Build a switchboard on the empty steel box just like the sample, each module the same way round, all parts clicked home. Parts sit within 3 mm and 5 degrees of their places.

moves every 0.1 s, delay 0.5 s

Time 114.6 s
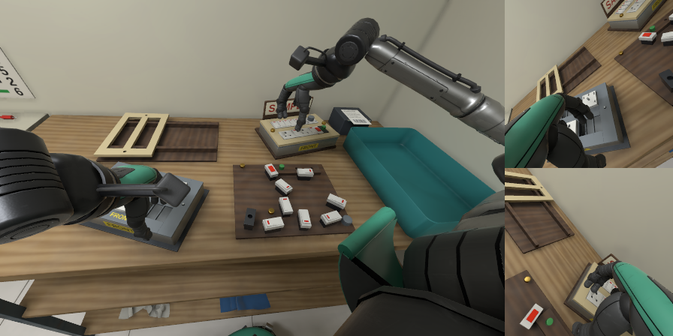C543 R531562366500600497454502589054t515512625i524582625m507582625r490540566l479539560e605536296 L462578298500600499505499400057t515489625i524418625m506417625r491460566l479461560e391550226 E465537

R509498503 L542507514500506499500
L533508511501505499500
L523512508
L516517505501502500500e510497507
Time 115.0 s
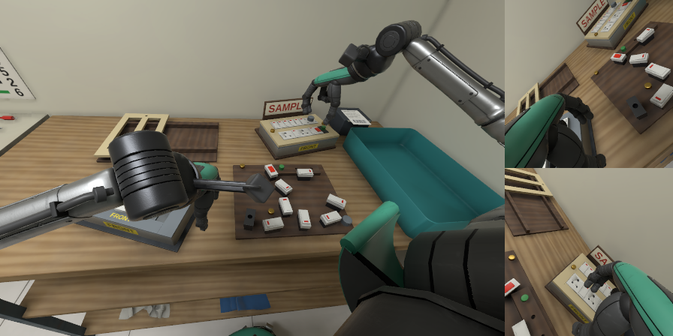C543 R550560373500600499444501583054t515512625i524582625m507582625r490540566l479539560e609541289 L487582306500600499494499400057t515489625i524418625m506417625r491460566l479461560e409551247 E465537

L509518503e503491504
L503515502e499494501
L500509500500500499500e498499499
hold
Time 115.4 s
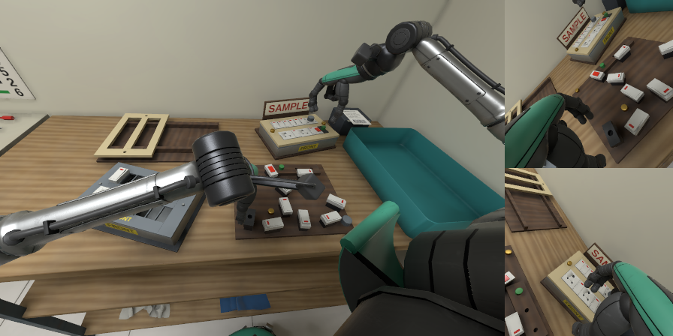C543 R552560374500600500443500582054t515512625i524582625m507582625r490540566l479539560e609541288 L500585311500600499487499401057t515489625i524418625m506417625r491460566l479461560e418552254 E465537

hold
hold
L500507501
L499515501
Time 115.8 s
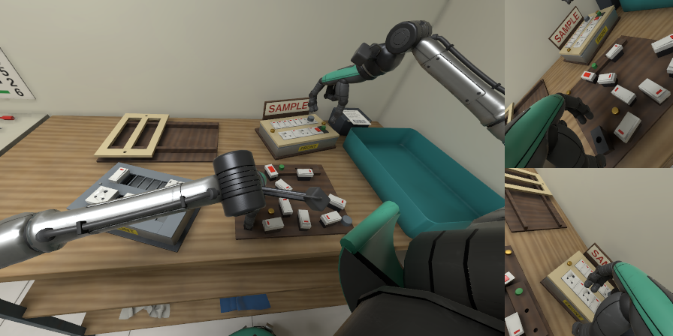C543 R552560374500600500443500582054t515512625i524582625m507582625r490540566l479539560e609541288 L504592312500600499486499401057t515489625i524418625m506417625r491460566l479461560e421550256 E465537

L499517501500499500500
L499513501
L500508500
hold
hold
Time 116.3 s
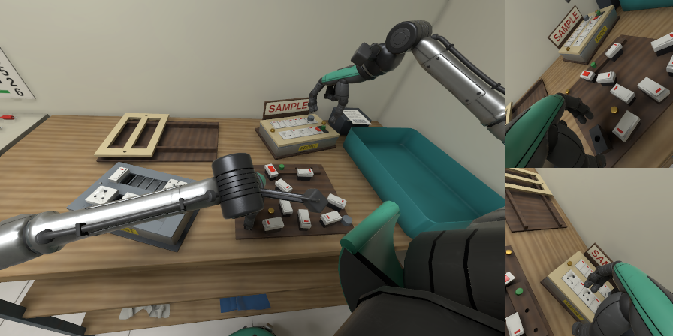C543 R552560374500600500443500582054t515512625i524582625m507582625r490540566l479539560e609541289 L504594312501600499486499401057t515489625i524418625m506417625r491460566l479461560e421552255 E465537

L500500500
hold
hold
Lt500497500i500503500m500503500
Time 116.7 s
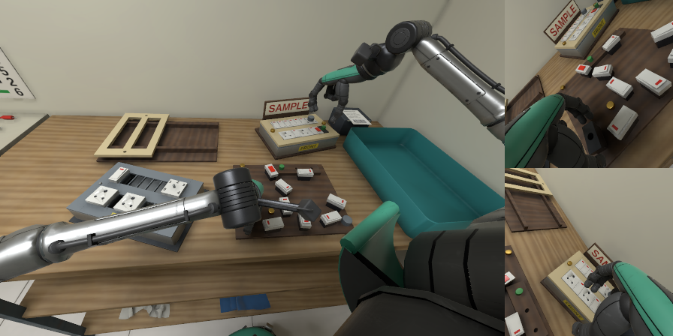C543 R552560374500600500443500582054t515512625i524582625m507582625r490540566l479539560e609541289 L504599313501600499487499401057t515489625i524418625m506417625r491460566l479461560e421553255 E465537

Lt500492500i500508500m500508500
Lt500498500i500501500m500501500
Lt500494500i500503500m500502500r500500499l500500499
Lt500497500i500504500m500504500r499500500
Lt500496500m500505500
Lt500500499i500502500m500505500
Lt500497500m500501500
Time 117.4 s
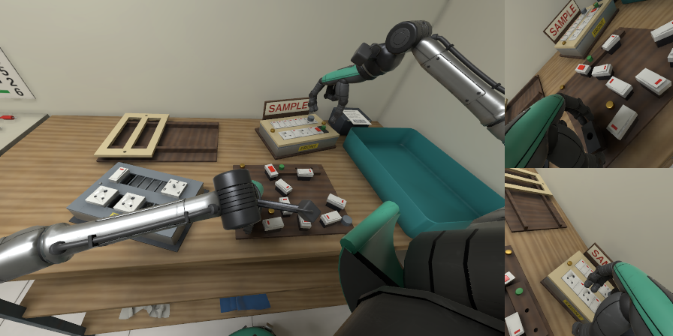C543 R552560374500600500443500582054t515512625i524582625m507582625r490540566l479539560e609541289 L504599313501600499487499401047t515484625i524423625m506422625r491460566l479461560e421553255 E465537

Lt500492498i500503499m500502499r500500499l501500499
Lt501487498i500505499m500503499r500500497l501500497
L500498500t501487498m500505499
L500492500i499506499r500500497
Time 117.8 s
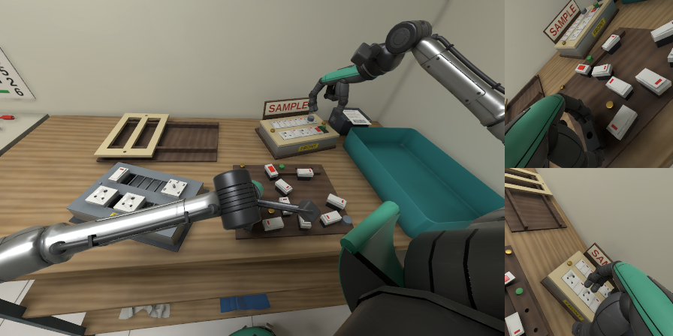C543 R552560374500600500443500582054t515512625i524582625m507582625r490540566l479539560e609541289 L504599313501600499487499401043t515483625i524425626m506425625r490460566l478461559e421553255 E465537

L500485499r500500497l501499498
L500476499m500506498l501499498
L500470500r500500497l500499498
L498470501
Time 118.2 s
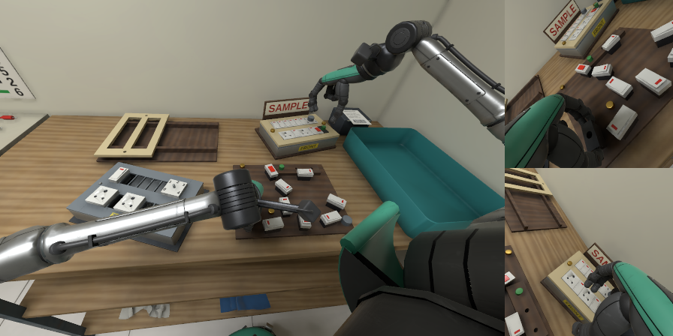C543 R552560374500600500443500582054t515512625i524582625m507582625r490540566l479539560e609541289 L504599313501600499487499401041t515480624i524425625m506424625r490460563l479461557e421553255 E465537

L494475503r500499497l500500498e496486501
L488482506500501500500
L483488509r500499498l500499498
L476494513500501500500
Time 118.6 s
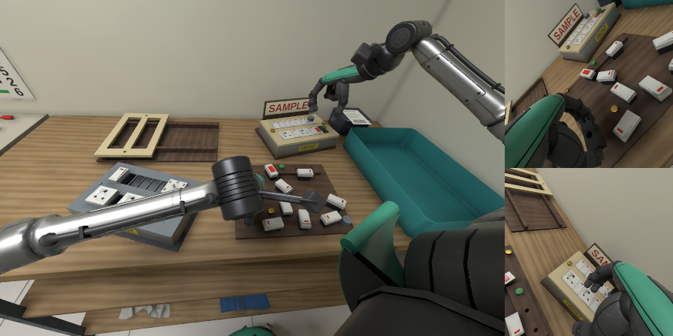C543 R552560374500600500443500582054t515512625i524582625m507582625r490540566l479539560e609541289 L504592312501600499487500401041t515481624i523425625m506425625r490460561l479460555e421551255 E465537

L470496516500501500500
L462497517500502500500r500499499l500499499
L455497516500502500500
L449497508500502500500
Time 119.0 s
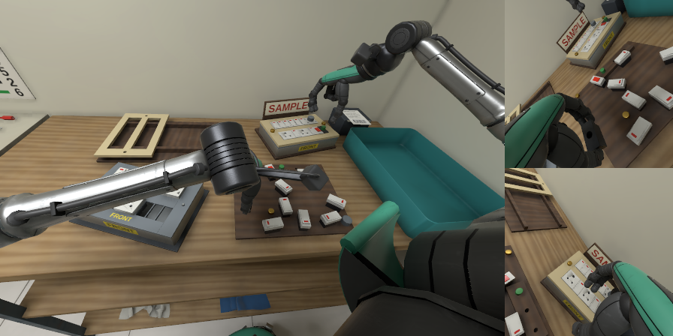C543 R552560374500600500443500582054t515512625i524582625m507582625r490540566l479539560e609541289 L500583314501600499486500401041t515481624i523425625m506425625r490459558l478460553e419546256 E465537

L448496498500503500500r500499499e467498472
L452497486e467498468
L458497480500502500500e470499467
L468498479500502500500
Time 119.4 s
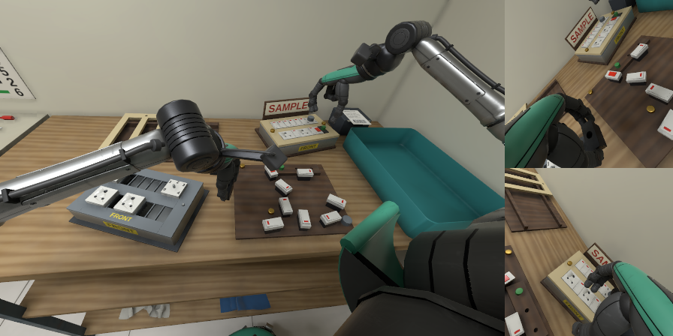C543 R552560374500600500443500582054t515512625i524582625m507582625r490540566l479539560e609541288 L485581321501600499484499401041t515481624i523425625m506425625r490458557l478458551e410546250 E465537

L476500483
L482505487
L486510490
L491514494500501500500
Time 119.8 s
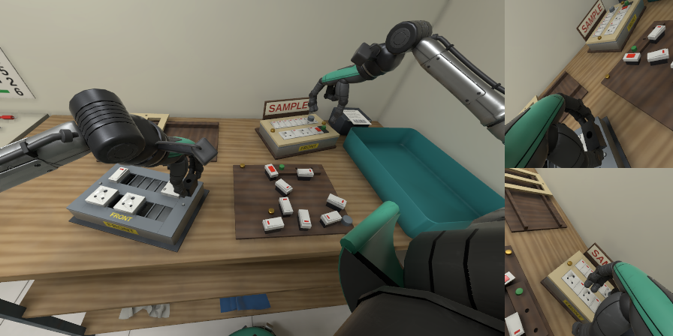C543 R552560374500600500443500582054t515512625i524582625m507582625r490540566l479539560e610541288 L465580317501600500480500402041t515481624i523425625m506425625r490457556l478458551e397546237 E465537

L496513497
L499508499
hold
hold
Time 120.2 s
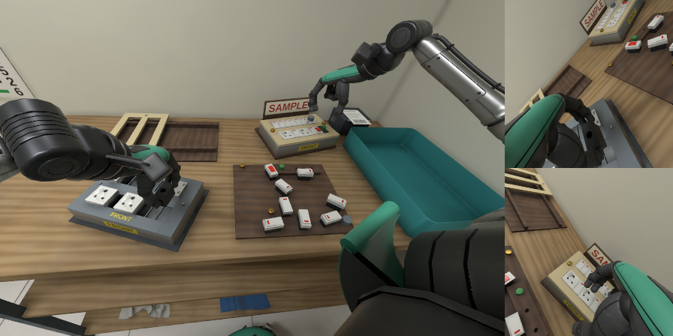C543 R552560374500600500443500582054t515512625i524582625m507582625r490540566l479539560e609541289 L457582311501600500479500402041t515481624i523425625m506425625r490457556l478458551e391547228 E465537

hold
L500502498
L499504497499500499500
L499508498
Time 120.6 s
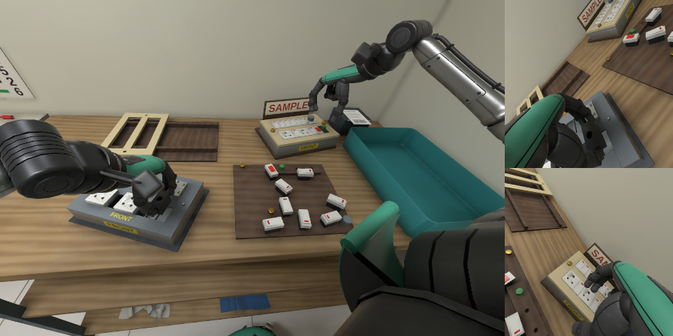C543 R552560374500600500443500582054t515512625i524582625m507582625r490540566l479539560e609541288 L456585311501600500478500402041t515481624i523425625m506425625r490457556l478458551e391549226 E465537

L500511499
L500512500
L500511500
L500511500
L500511500
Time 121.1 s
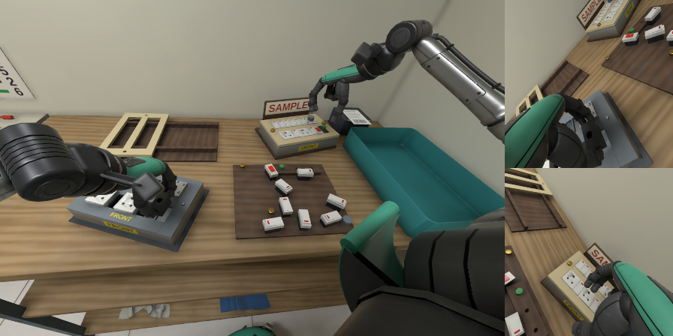C543 R552560374500600500443500582054t515512625i524582625m507582625r490540566l479539560e609541289 L456586310501600499478500402041t515481624i523425625m506425625r490457556l478458551e391549226 E465537

hold
L500505500
R500500500
hold
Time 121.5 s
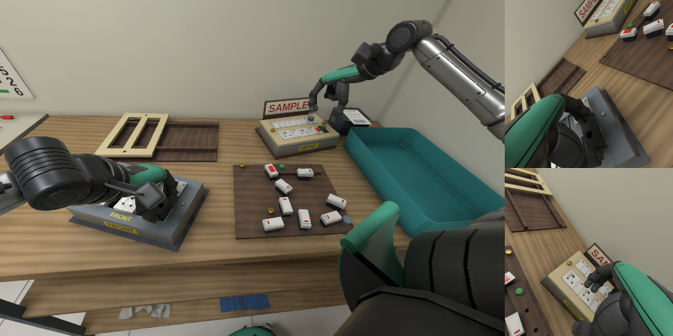C543 R552560374500600500443500582054t515512625i524582625m507582625r490540566l479539560e609541288 L455591310502600499478499402041t515481624i523425625m506425625r490457556l478458551e391552225 E465537

Lt500491499i500504500m500504500
Lt500497500i500501500m500501500
Lt500501500i500499500m500499500
Lt500501500
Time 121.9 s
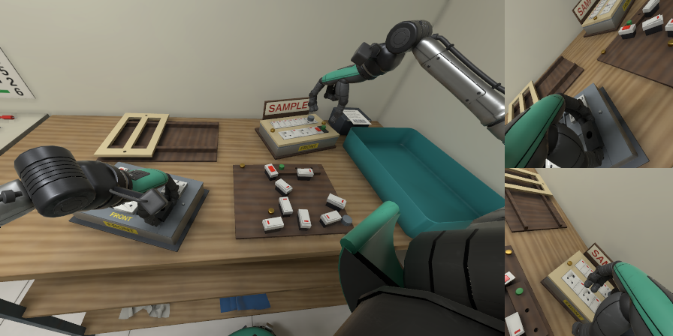C543 R552560374500600500443500582054t515512625i524582625m507582625r490540566l479539560e609541289 L455593310502600499478499402041t515481624i523425625m506425625r490457556l478458551e391553225 E465537

Lt500502500i500498500m500498500
Lt500503500i500497500m500497500
Lt500506500i500494500m500494500r500501502l500501501
Lt500507500i500494500m500493500r500503503l500500503
Lt500507500i500494500m500494501r500502506l500501504
Lt500506500m500493501r500501504l501502506
L500499500i500497500r500500503
L500486500i500499500m500493501r500500502l500501502e499490503
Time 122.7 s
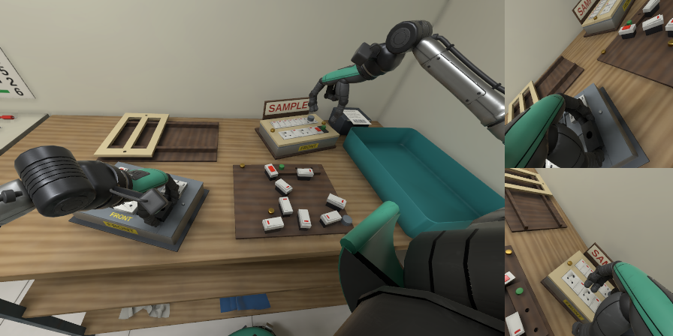C543 R552560374500600500443500582054t515512625i524582625m507582625r490540566l479539560e609541289 L455593310502600499478499402046t515483624i524423625m506423625r490457556l478458551e391553225 E465537

L500474499498500501500t500499500i500502500r500500502l500500502
L498476489496500502500t500497500m500500501r500500502
L496489478494500503500m500504500r500500502
L495501479494500502500i500501500r500500502
